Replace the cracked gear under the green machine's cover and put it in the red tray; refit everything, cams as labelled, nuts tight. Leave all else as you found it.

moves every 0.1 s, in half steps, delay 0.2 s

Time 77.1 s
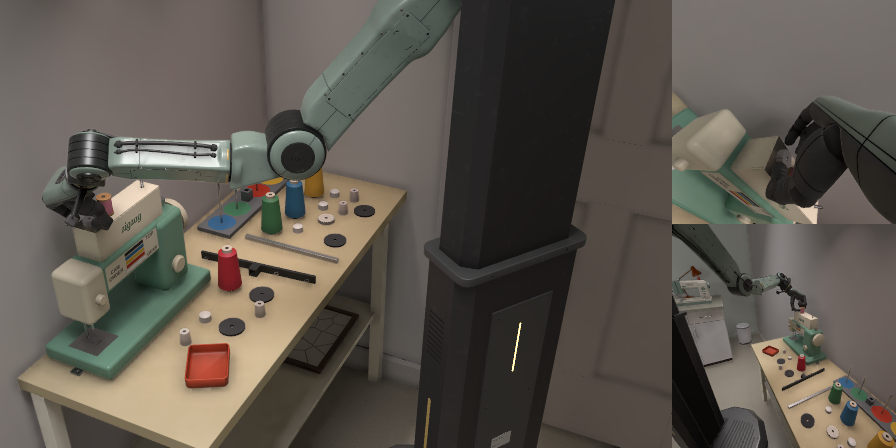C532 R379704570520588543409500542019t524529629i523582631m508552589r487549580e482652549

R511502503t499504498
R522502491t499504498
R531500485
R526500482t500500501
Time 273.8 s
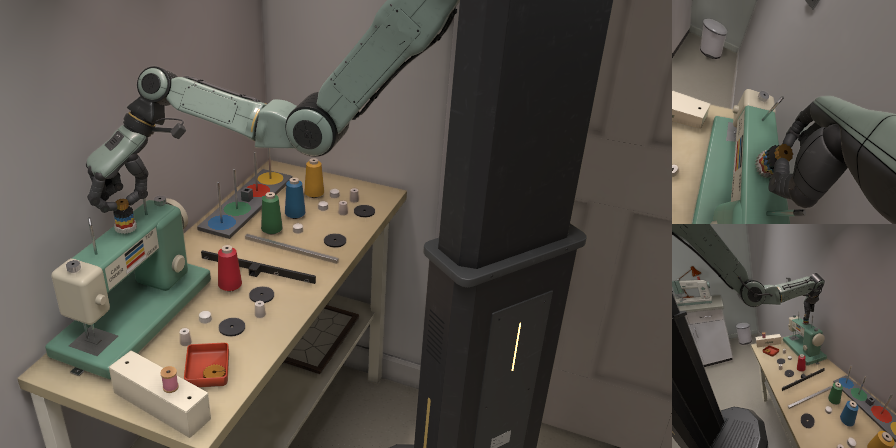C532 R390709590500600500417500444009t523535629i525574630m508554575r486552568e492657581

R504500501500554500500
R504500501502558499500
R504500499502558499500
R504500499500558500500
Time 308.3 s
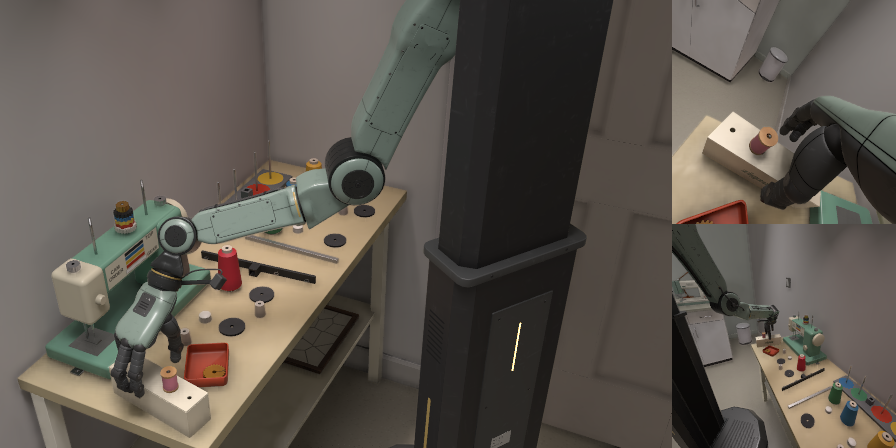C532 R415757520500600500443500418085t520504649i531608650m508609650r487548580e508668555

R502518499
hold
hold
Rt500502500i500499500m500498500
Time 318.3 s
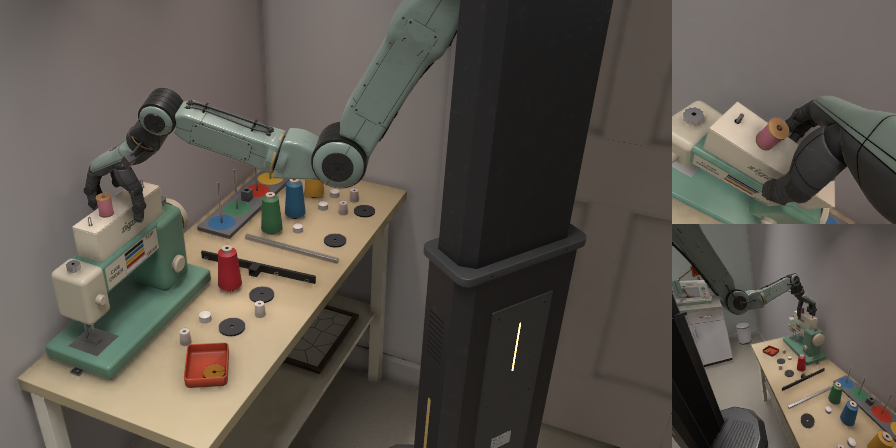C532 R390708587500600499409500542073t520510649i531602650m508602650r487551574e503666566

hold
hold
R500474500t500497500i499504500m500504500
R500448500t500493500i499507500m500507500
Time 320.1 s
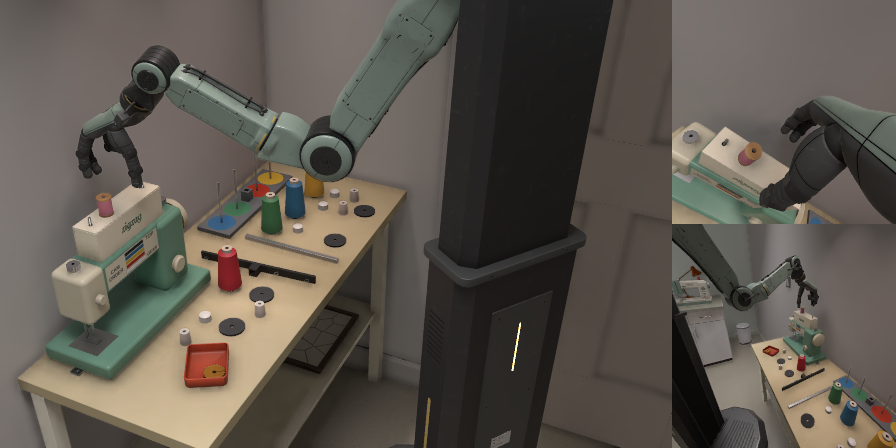C532 R390687587500600499409500542089t519499649i529614650m507600648r487548580e498663567

hold
Rm500497489
Rm500499496
R499500496t500501501i500498501
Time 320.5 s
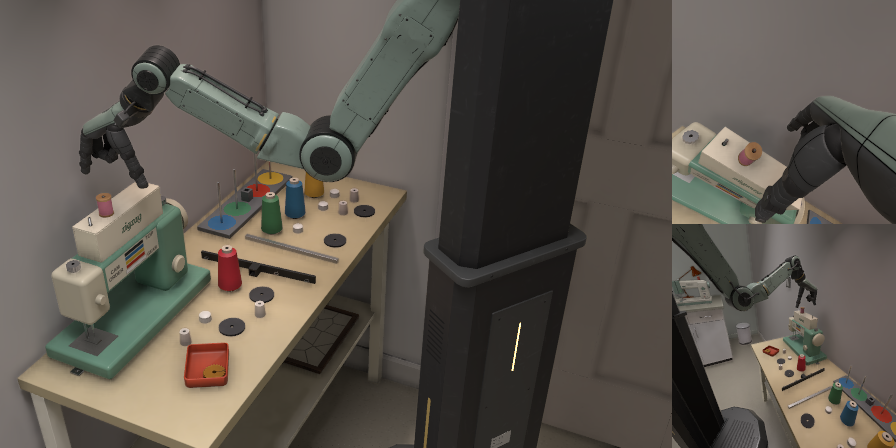C532 R390687587500600499409500542083t519487648i520626648m508554593r487548580e498663567

R487500470508492498500t500505501i500495501m500500499
R475500443515484495500t500508501i500492501
R467500431520480496500t500511501i500491501
R466498429520478496500t500510500i500490500
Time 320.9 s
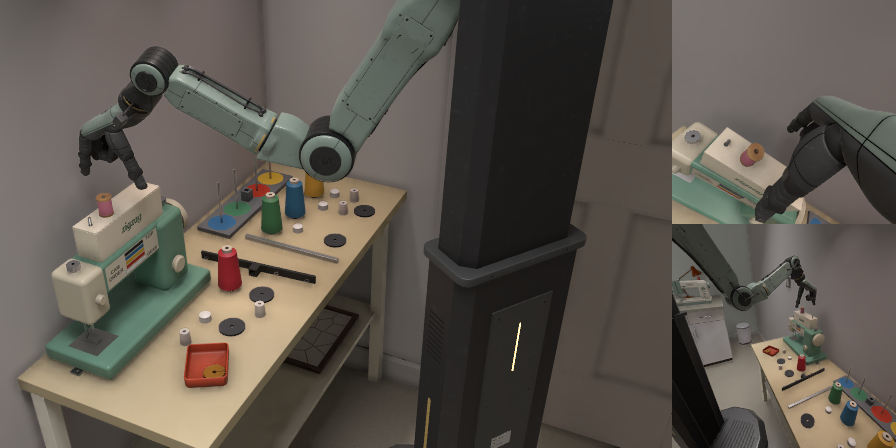C532 R389688585501600502408500540080t519488648i519622649m508553589r487548580e497663566

R469500430517480495500t500507500i500490500
R469500432517480495500t500505499i500489500
R469500432518480497500t500503498i500490495
R470502434516480497500t500506499i500489489
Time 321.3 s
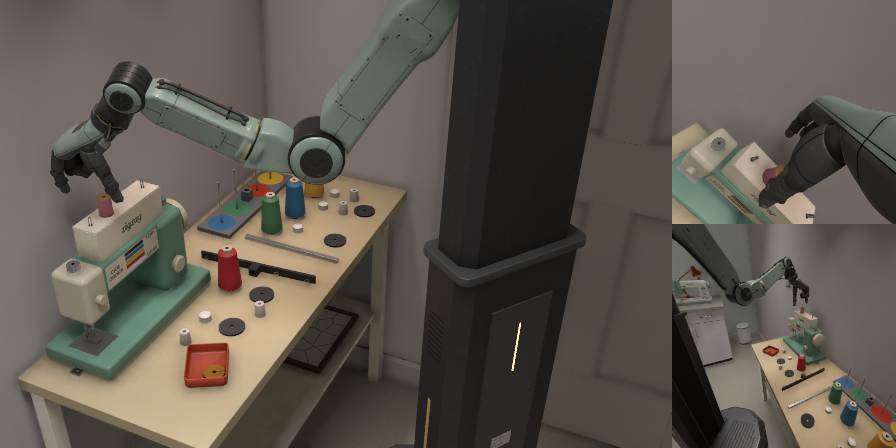C532 R381687570503599516403499525060t519502650i519609650m508553589r487548580e491659558

R478518448511484497500t500508499i501490484
R484534467508490498500t500509496i502491485
R494546485t501510489i503491491
R499548498501498502500t502511482i501496496
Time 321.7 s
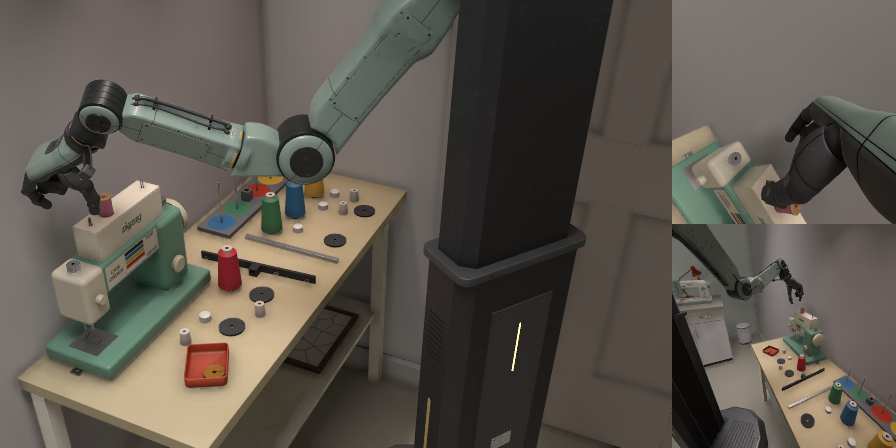C532 R375689557503596529401500511047t519508648i520594639m508553589r487548580e486656552

R502552501t502510484i501497499
R502552499t501507491i500499500
R500552500500500500500t499502503i500495499m500500499r500500499
R500552500t500498501i500499500m500500501r500500501
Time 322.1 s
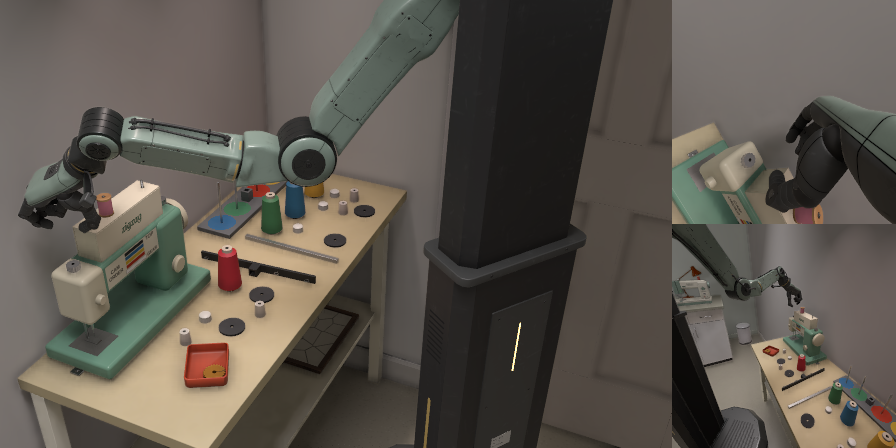C532 R374700555503595531400500509029t522522632i522587630m508553589r487548580e487656551

R501552502t501501498m500500501r500500501
R501548502m500500501r500500501
R500528500t501503497
Rt500502499i500501500
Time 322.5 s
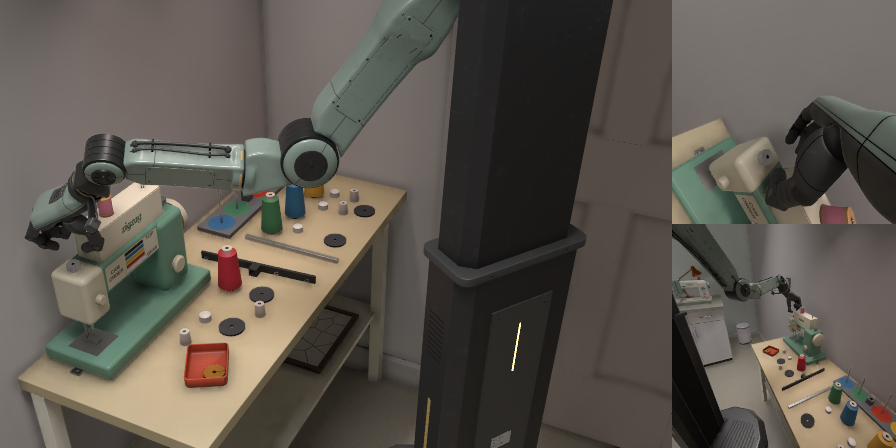C532 R374712555503595531400501509026t522523631i523584630m508553590r487548580e488657551

hold
hold
R501512502
R501526502
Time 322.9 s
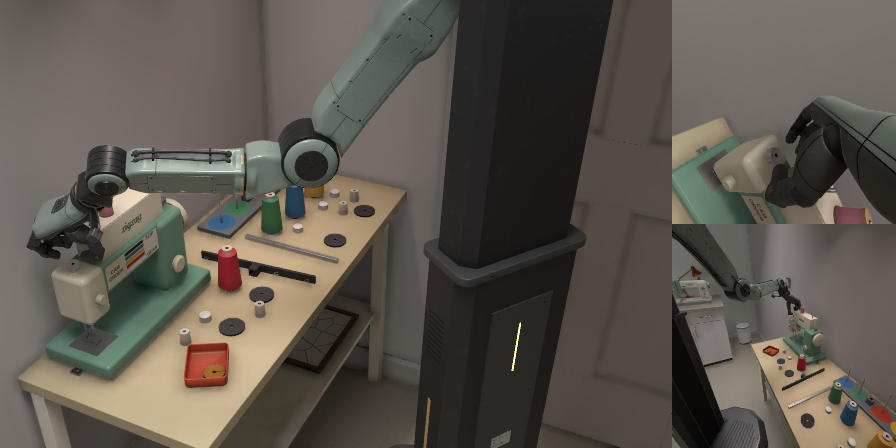C532 R374715555503595531400500509023t522527628i523586630m508553590r487548580e488657551

R500530500
R500524500
R500514500
hold
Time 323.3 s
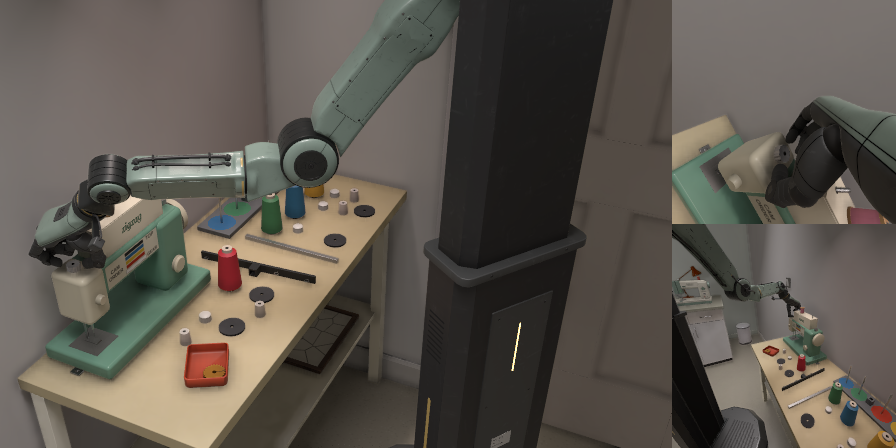C532 R374721555503595531400500509023t522527628i523586630m508553590r487548580e488657551

hold
Rt500501500i500499500
Rt500505500i501495500
Rt500508500i501492500
Rt500511501i501490501
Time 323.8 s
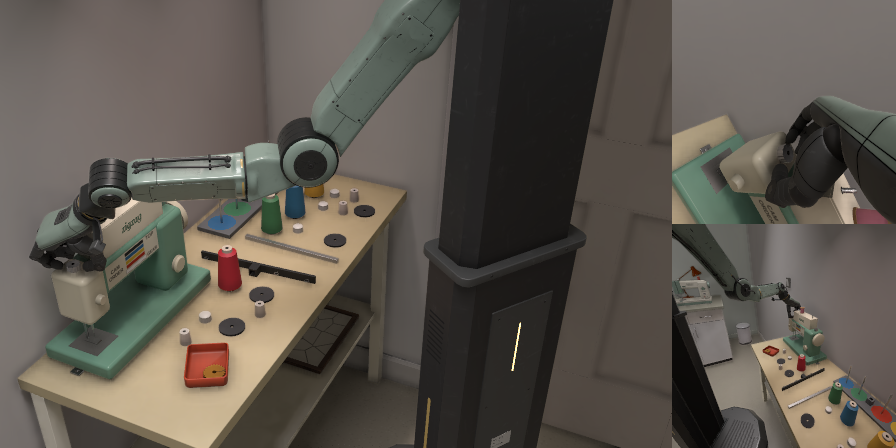C532 R374722555503595531400500509023t523527628i523585630m508553590r487548580e488657551

Rt500499500i499500500m500500499r500500499
Rt500501499i500498499m500500497r500500497
Rt501504497i501495497m500499496r500500496
Rt501509497i502491497m500500496
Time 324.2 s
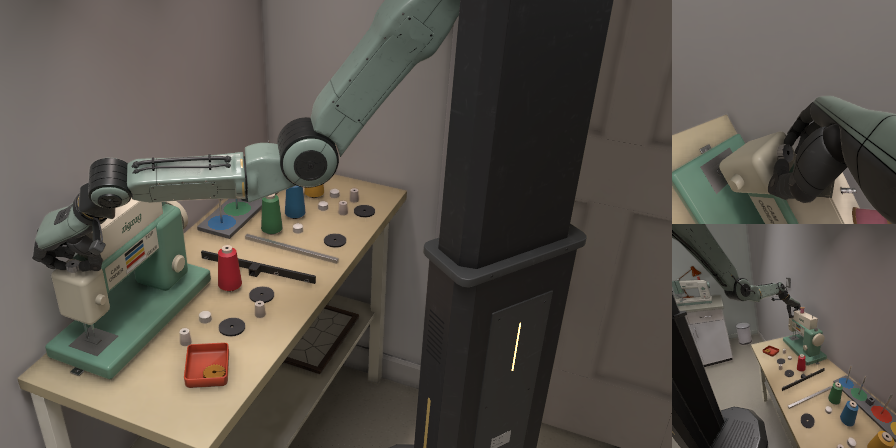C532 R374722555503595531400500509013t522534629i523578630m508553590r487548580e488657551

R500500500i501494498m500500496r500500496
Rt500504499i500496499m500500496
Rt500503500i500498500m500500496r500500497
Rm500500496r500501497
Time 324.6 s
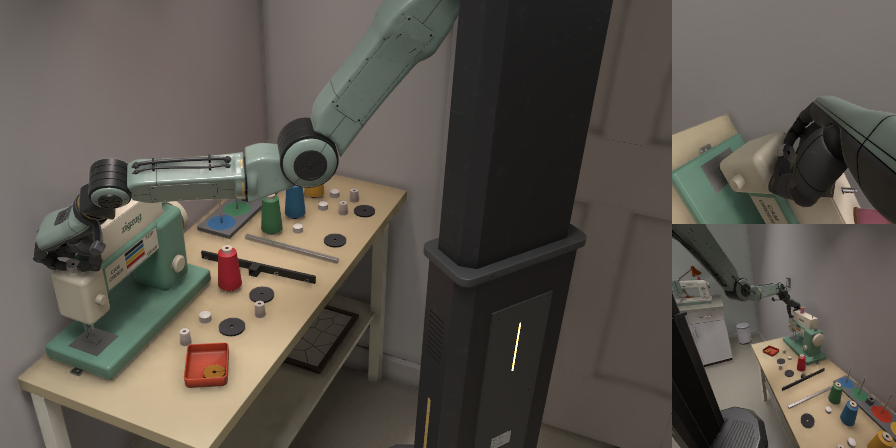C532 R374722555503595531400500509009t523536628i524576629m508553584r487548575e488657551

Rt500503499m500500496r500501497
Rt500504499i500496499m500500496r500501497
Rm500500497r500501497
hold
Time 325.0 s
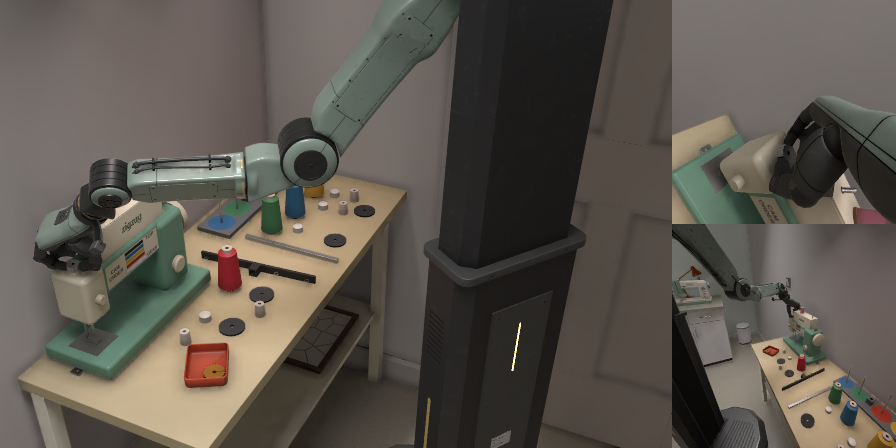C532 R374722555503595531400500509010t522536628i524576630m508552579r487549571e488657551

Rm500501498r500501498
hold
R500502500m500501499r500501499
hold
Rt501505498i501496499
Rt501506498i501495499
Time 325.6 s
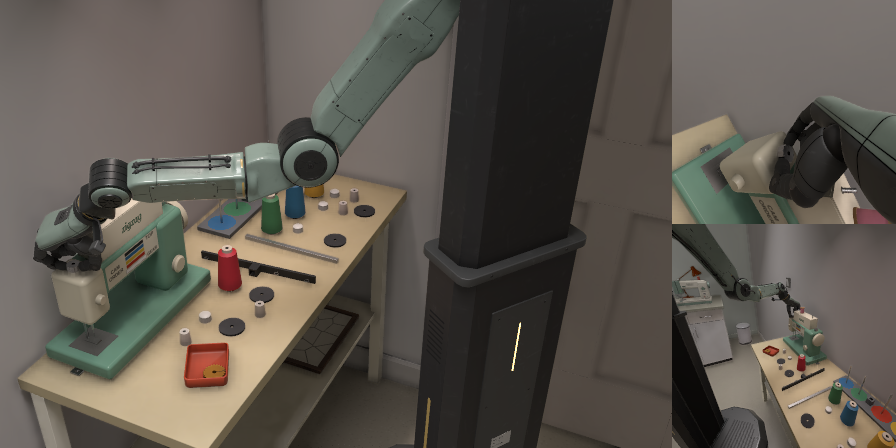C532 R374722555503595531400500509010t522535629i524576630m508554576r487551568e488657551

Rt501507497i501494498
R500490500t501509497i501492497
R500468500i501491496
R500448500t501506498i501494498
R500444500t501504499i500497499r500501499
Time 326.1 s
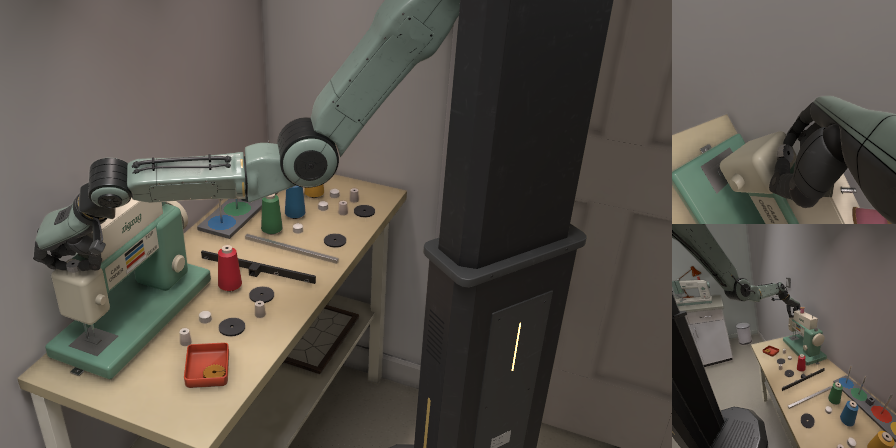C532 R374721555503595531400500509010t522536628i524576630m508554576r487551568e488657551

R500444500i501496499
R500444500t502506498i501495498
R501448502t501507497i501493497
R501450504500498500500t501508497i501492497
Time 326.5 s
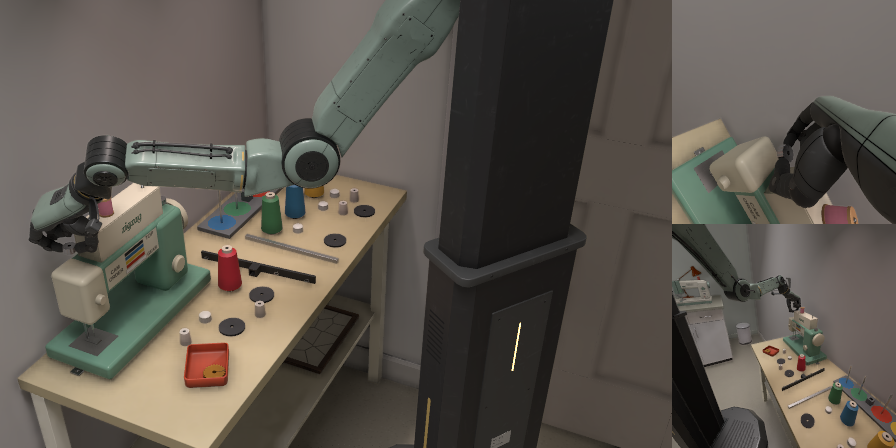C532 R374709555502595531400500509010t522536629i524576630m508554576r486552567e488657551

R505462511500488500500t501509496i501492496
R511482524500476500500t501508497i501493497
R516496533499468498500t501509497i501492497
R517498535499466498500t501510496i501491496
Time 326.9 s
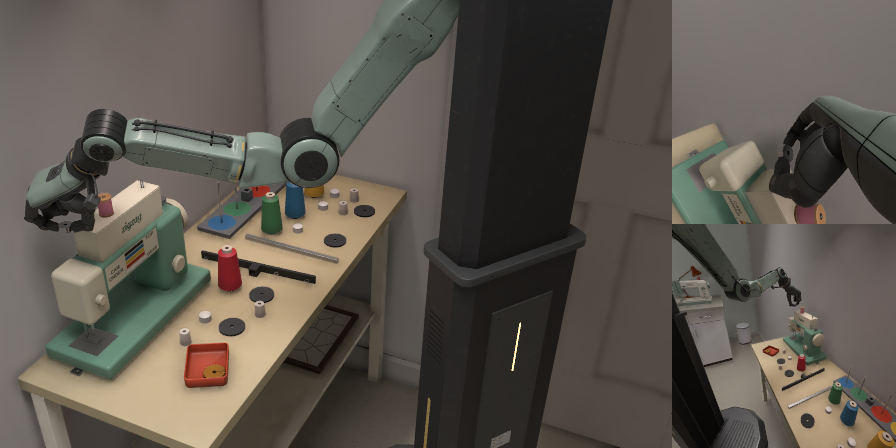C532 R374699556501595531400499504009t522536628i524575630m508554576r486552567e489658552

R515498535500466500500
R517500535500466500500i502490496
R515502531500468500500
R514508527500470500500
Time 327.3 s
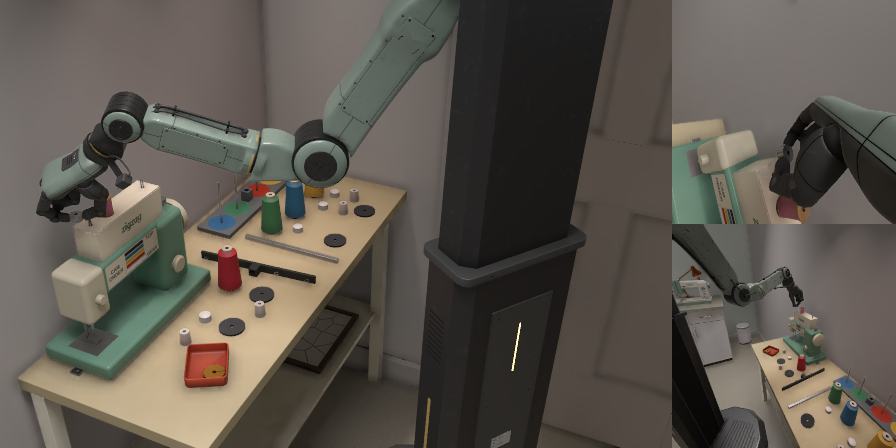C532 R378698563494595530402500479009t522536628i524575630m508554576r486552567e494661558

R510508520500480500500
R505504509498492501500
Rt502509497i501492496
Rt501505499i500495498
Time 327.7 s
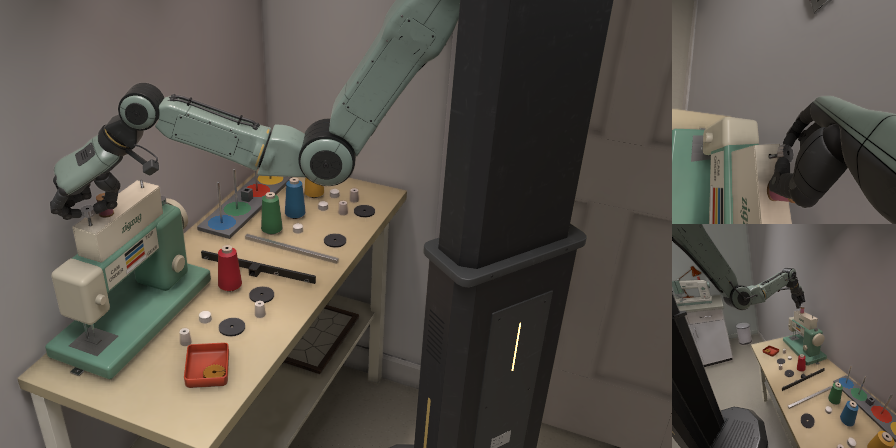C532 R380699569487595529409500459009t522536628i524575630m508554576r486552567e497663563

Rt501504499i500496498
R500500500
R500502500501500498500
R499506498
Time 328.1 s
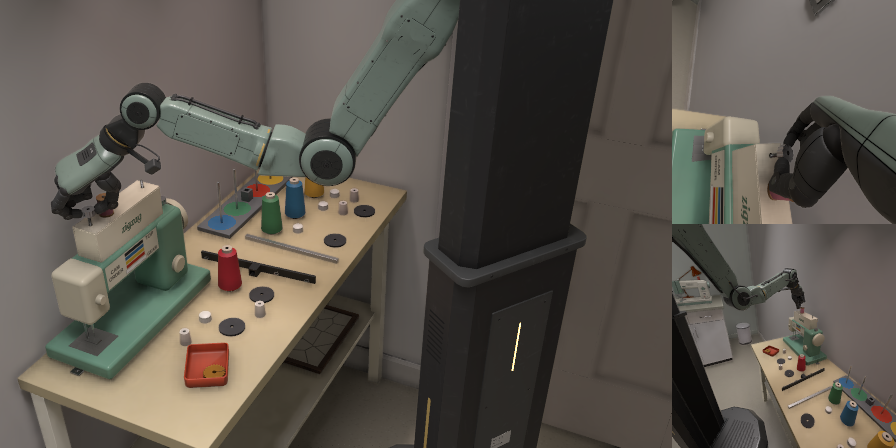C532 R380699569486595528409499458010t522536629i524576630m508554576r486552567e497663563

R499508498500500500500
R500508500
R501506502
R500506500
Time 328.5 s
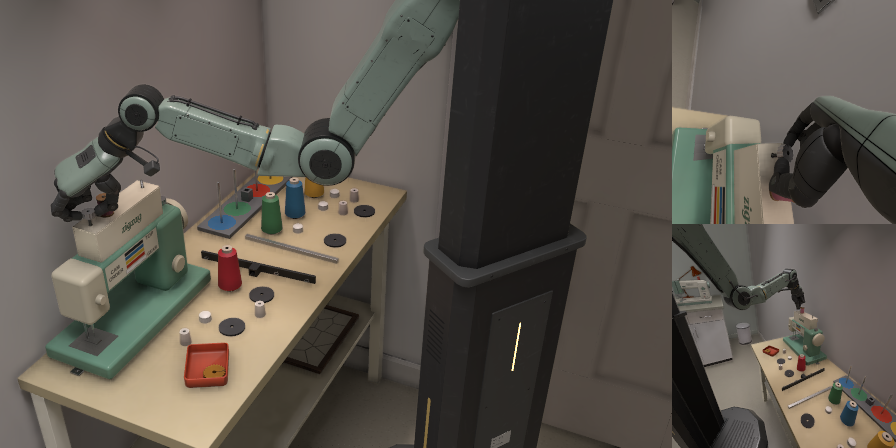C532 R380701569487595528409500458010t523536629i524576630m508554576r486552567e497663563

hold
R502500499
hold
hold
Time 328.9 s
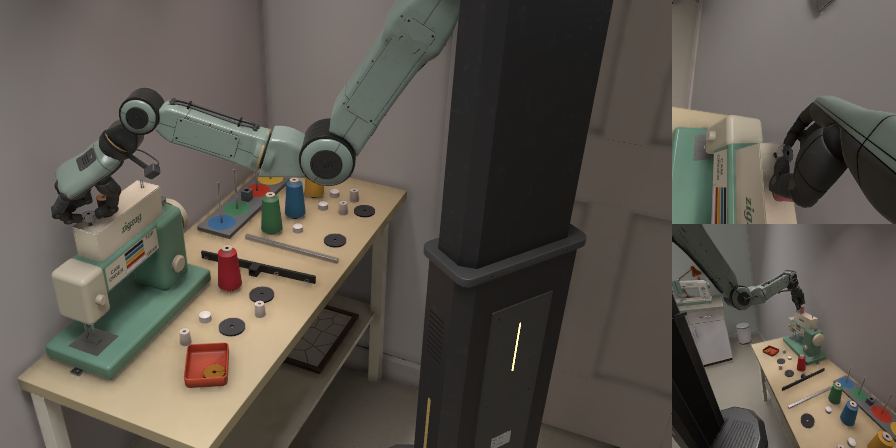C532 R380702569487595528409500458010t523536629i524576630m508554576r486552567e497663563

hold
hold
hold
hold
R502502499
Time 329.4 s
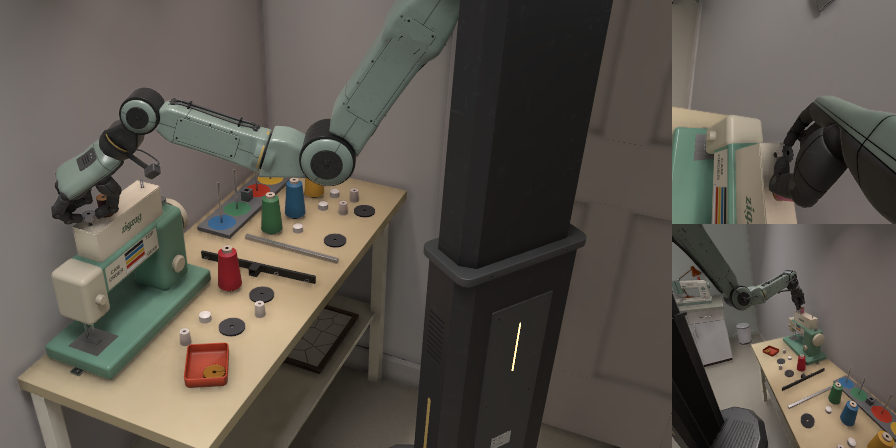C532 R380702569487595528409500458010t523536629i524576630m508554576r486552567e497663563

R502506499
R502510499
R500510500
Rt501505498i501495498
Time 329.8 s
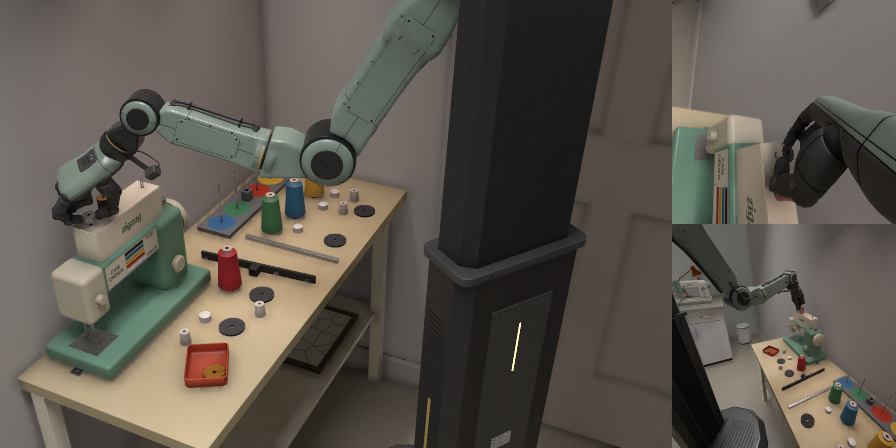C532 R380703569487595528409500458010t522536629i524576630m508554576r486552567e497663563

Rt501507498i501494498
Rt502505498i501495498
Rt501505498
R502500499500502500500
R502500499500516500500t501506498i501494498
R501500502500532500500t501505498
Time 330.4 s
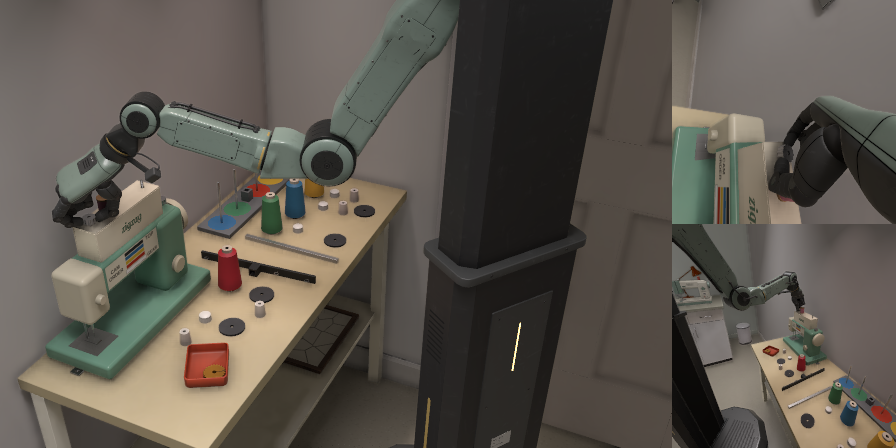C532 R380704569487595528409500458010t523536629i524576630m508554576r486552567e497663563

R500500500500546500500t501506498
R502500499502556499500
R500500500502560501500i501493498
R500500500502562501500t502507497i501492497
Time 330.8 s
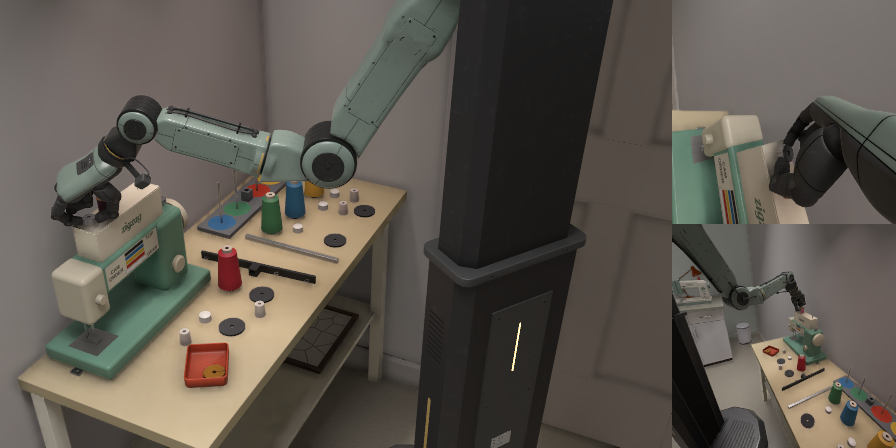C532 R380704569494595530402500479009t522536629i524576630m508554576r486552567e497663561

R500498500502564499500t502509497i501491497
R500500500500560500500t501507497i501493497
R500500500500538500500t500503499i501497499
R500498500502516499500t499500500i500501500
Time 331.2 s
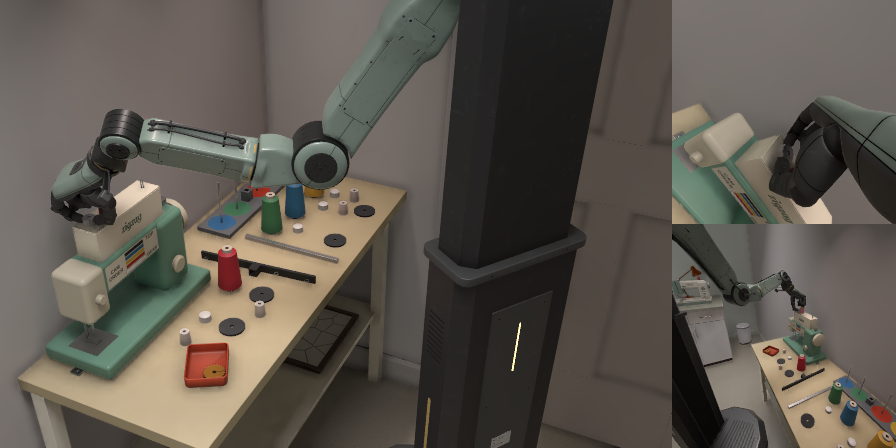C532 R381704569508595530404500526009t523536629i524576630m508554576r486552567e492660555

Rt500499500
Rt500499500
Ri500501500
Rt500497500i499503500
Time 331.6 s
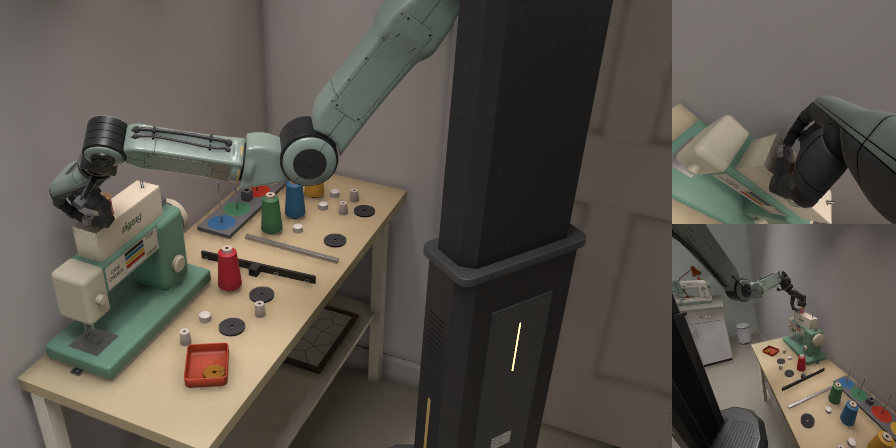C532 R381704569513595528410500544011t522535629i524577630m508554576r486552567e488657553

Rt500495500i499505500
R500500500511498495500i500504500
R499502496528498488500t500498500i500502500m500499505r500498505
R503502491528498488500m500498508r500498506
R514500485m500499510r500499506
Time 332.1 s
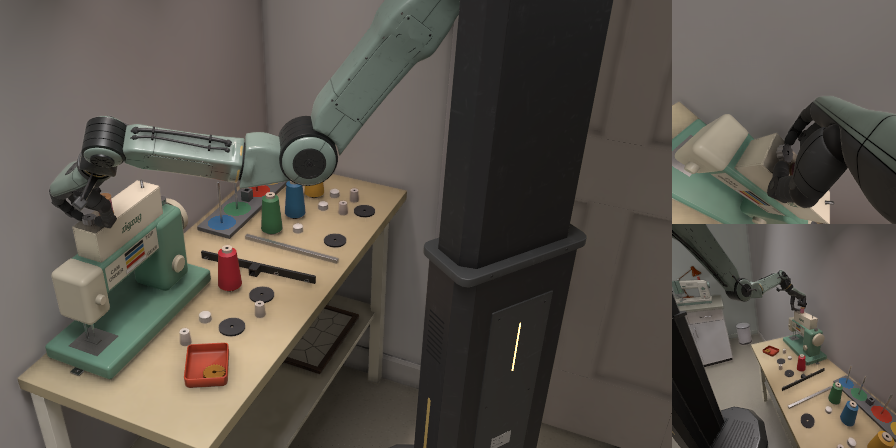C532 R381704569515594531410500543018t522530629i523581630m508554576r486552567e487657552

R519500492m500500508r500499507
R514500506
R512500513r500498505
R512502513i500495499m500500501r500499502
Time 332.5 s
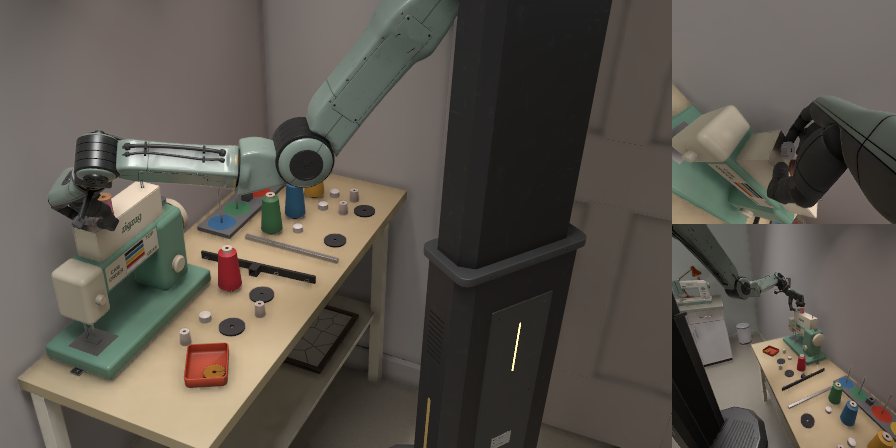C532 R383704568519588543409500542019t522530629i523585631m508552586r487550574e486656549

R503502511
R489500512i500494499
R479500513i500496499
R472500512i500499499
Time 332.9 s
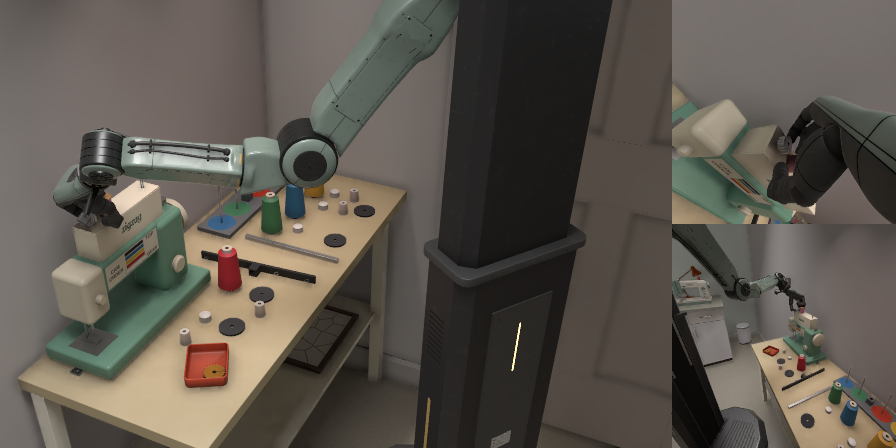C532 R384704571520588543409500542019t522530629i522584631m508552588r487549579e487656550

R477500507500500500500i500501500m500500501r500500501
R488500495i500502500
R490498488t502503499
R487500485t502503498
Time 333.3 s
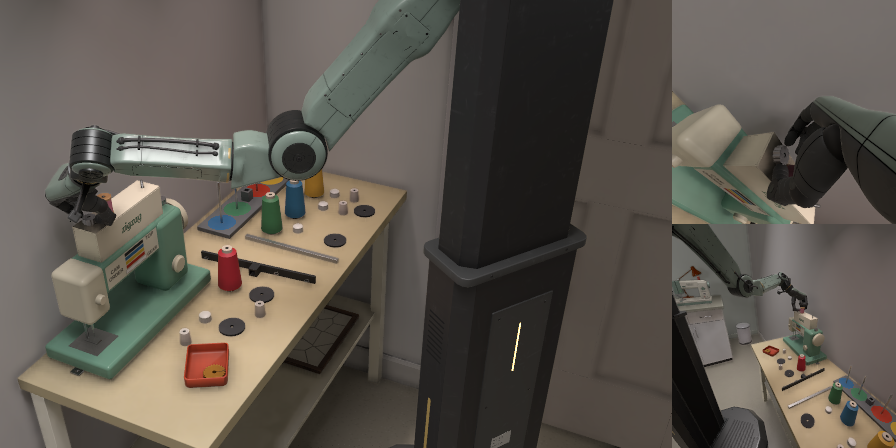C532 R380704573520588543409501542019t521528630i523580630m508552588r487549579e483653550

R483500484
R479500485t503504497
R476498488t503505496
R475498493t502506496
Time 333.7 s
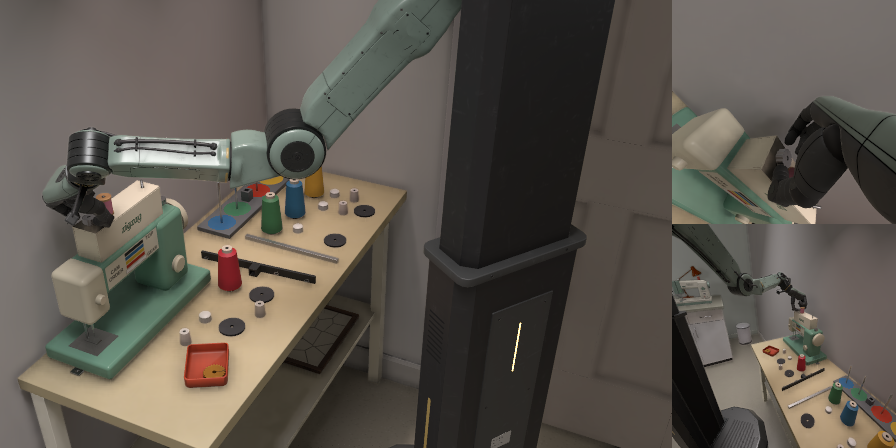C532 R379704570520588543409500542020t521527631i523582630m508552589r487549579e481652549

R489500491t500506497
R514498483t499505498
R534496481t499502500
R542498487t499498502
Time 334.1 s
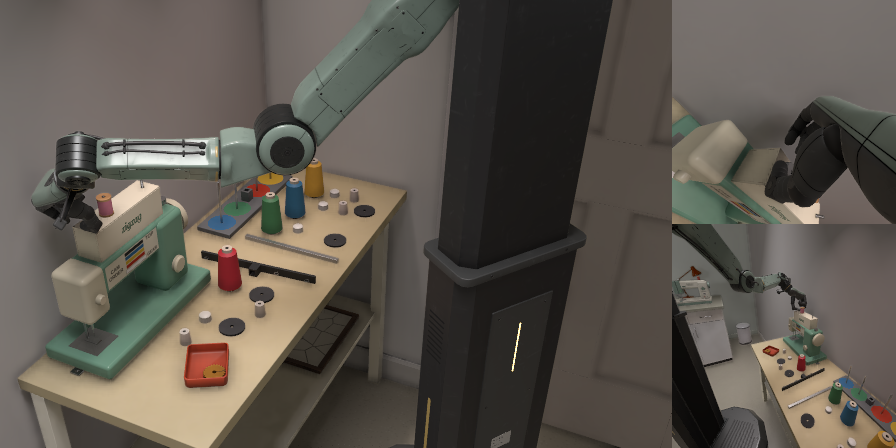C532 R375704567520588543409500542016t524532627i523582630m508552589r487549579e478649548

R532500497t499497502
R514502506
R506504515t499498501
R508502521
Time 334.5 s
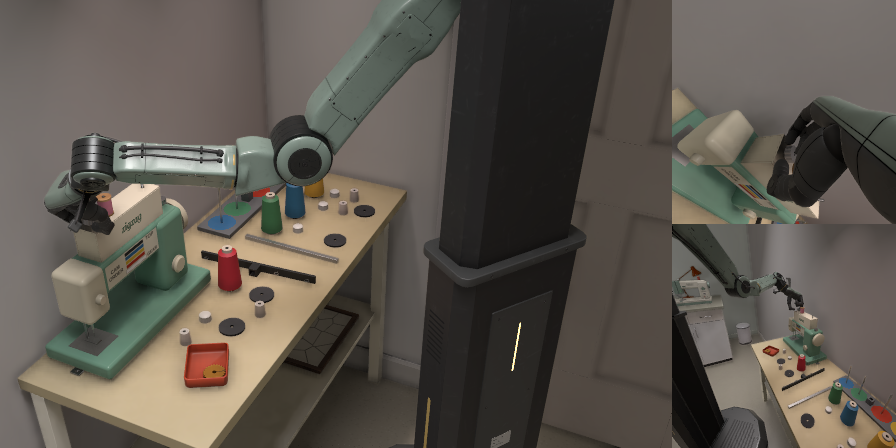C532 R382704564519588543409499542017t523532628i523584631m508552589r487549579e485654547

R513502523
R515502521i499497500
R513502517i500496500
R512502513i500494500
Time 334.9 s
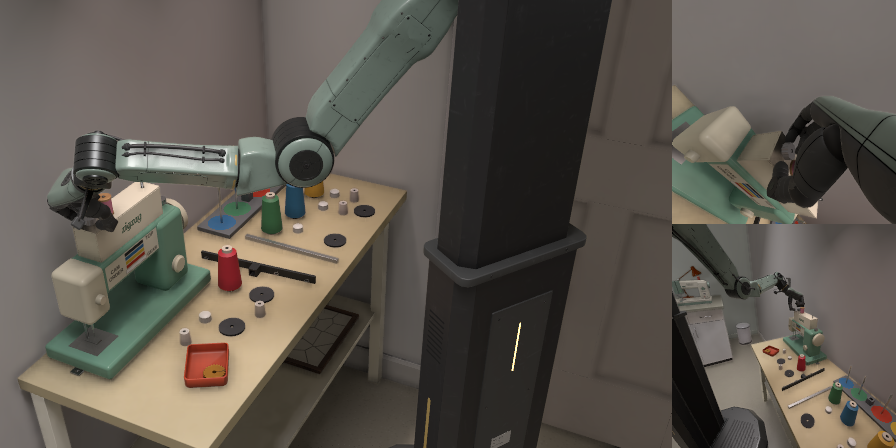C532 R383704568519588543409500542019t522531629i523585631m508552589r487549579e486656549

R503502510i500494499
R488500510i500494499
R478500511i500495498
R472500512i500499499
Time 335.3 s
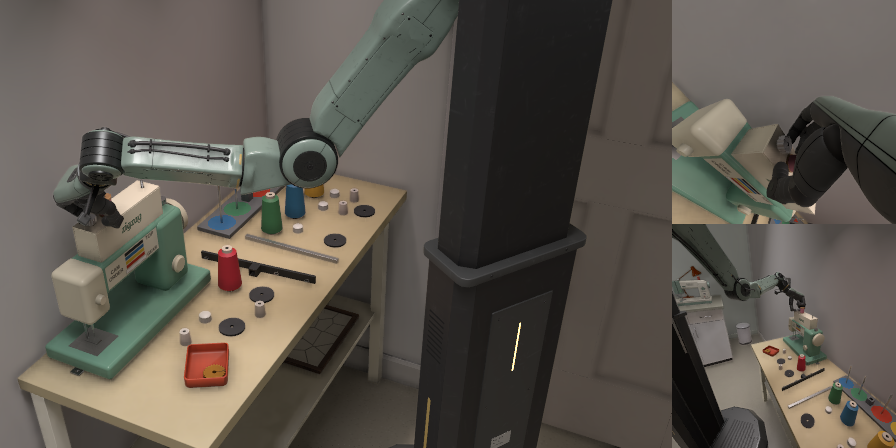C532 R384704571520588543409500542018t522530629i522583631m508552589r487549579e487656550

R477500507i500502500
R486500496
R488498489t501502499
R488500487t502503498i500501500
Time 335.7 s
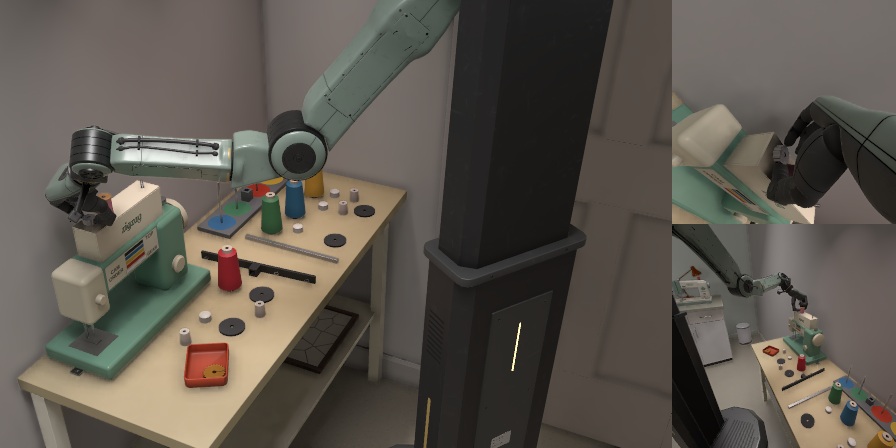C532 R380704572520588543409501542018t521528630i523580630m508552589r487549579e483653550

R483500484
R476500484t503504497
R473498487t503505497
R475498493t502506496
